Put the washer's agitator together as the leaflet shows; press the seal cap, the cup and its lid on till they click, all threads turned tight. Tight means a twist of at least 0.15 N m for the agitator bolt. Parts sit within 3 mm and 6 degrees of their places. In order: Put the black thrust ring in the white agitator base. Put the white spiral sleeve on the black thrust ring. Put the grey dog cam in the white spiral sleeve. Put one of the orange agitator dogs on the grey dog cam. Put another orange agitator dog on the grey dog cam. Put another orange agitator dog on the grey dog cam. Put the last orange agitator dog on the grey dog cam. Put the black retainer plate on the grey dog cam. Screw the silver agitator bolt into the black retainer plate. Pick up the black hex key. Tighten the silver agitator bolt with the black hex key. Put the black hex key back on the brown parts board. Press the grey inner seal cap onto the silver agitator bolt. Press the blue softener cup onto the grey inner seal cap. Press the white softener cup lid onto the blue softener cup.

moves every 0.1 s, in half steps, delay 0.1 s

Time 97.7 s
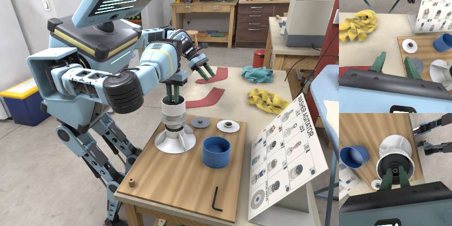C531 R499620470500600500412500547019e465575401 L548625538558567453437500422052e492589637

R500500500500500500481
hold
hold
hold
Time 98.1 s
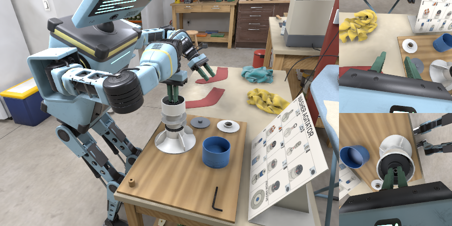C531 R499620470500600500412500547012e465575401 L548625538558567453437500422052e492589637

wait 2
R500500500500548500500
R500500500500596500500
R501500502500612500500
R500500503499614498500
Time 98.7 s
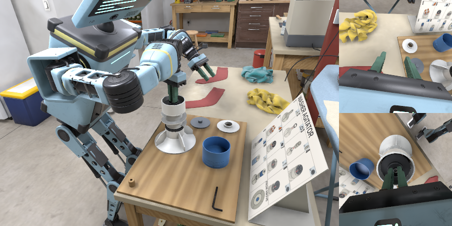C531 R500620470499600500452500588012e465574401 L548625538558567453437500422052e492589637

R500500503499614498500
R500500503500612497500
R500500503500614497500
R500500503502614499500e498486501
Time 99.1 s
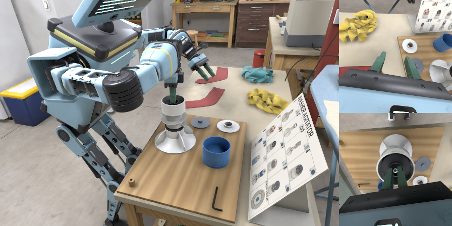C531 R500620470500600500536500593012e465573401 L548625538558567453437500422052e492589637

R500500503502614499500
R501500502500614500500
R501500502500612500500
R501498502500612497500
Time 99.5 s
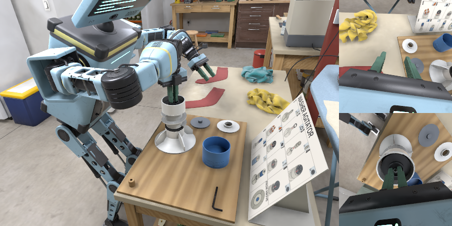C531 R499620470499600500595501532011e465571401 L548625538558567453437500422052e492588637

R501500502500614497500e496484498
R501498502500614497500
R503498500499614498500
R502498499500614500500
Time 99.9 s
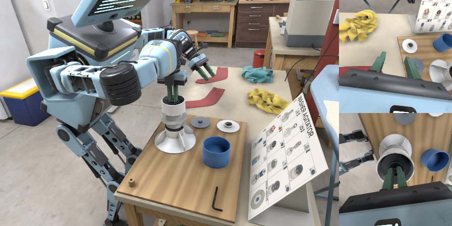C531 R500620470500600500586500449011e465568401 L548625538558567453437500422052e492588637

R502498499500614497500e496486498
R502498499500614497500
R502498499499614498500
R502498499499614498500e497482500
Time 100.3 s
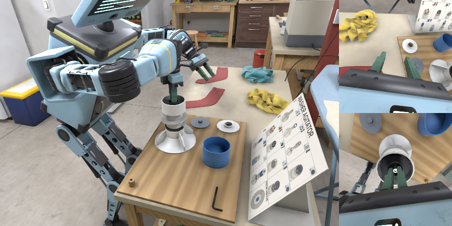C531 R500620470500600500516500401011e464566401 L548625538558567453437500422052e492588637

R500498500499614498500
R499498498499614498500
R499498498499612498500
R499498498500612500500e496480501
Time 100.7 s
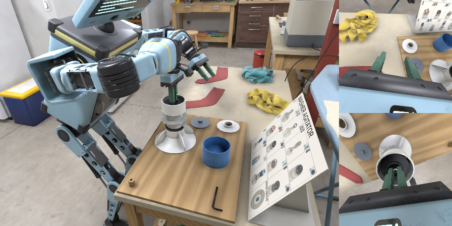C531 R500620470500600500435500424011e464563402 L548625538558567453437500422052e492589637

R499498498500614500500
R500498500499610498500
R500498500500586500500
R500498500500560500500
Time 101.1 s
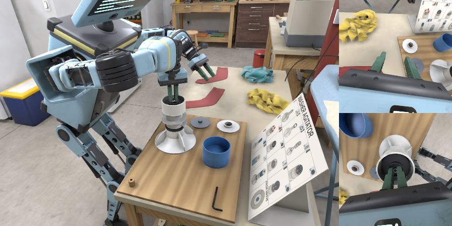C531 R500620470500600500400500492011e463559402 L548625538558567453437500422052e492588637

R500498500500548500500e498486504
R498498501500546500500
R497498500500540500500e490450513
R499498498500524500500
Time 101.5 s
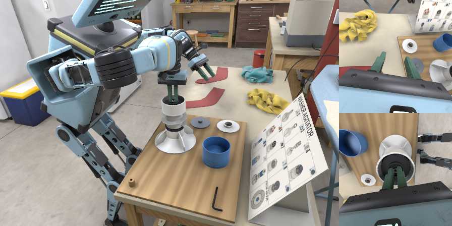C531 R500620470500600500404500526011e462554403 L548625538558567453437500422052e492588637

hold
hold
hold
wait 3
R497496500
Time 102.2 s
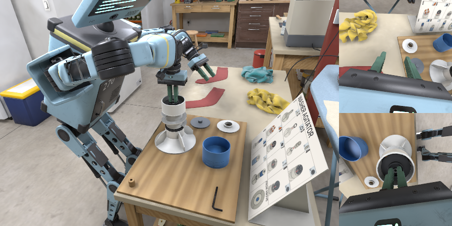C531 R500620470500600500405500530011e461552404 L548625538558567453437500422052e492588637

hold
R500496500
hold
R500496500500500500510
hold
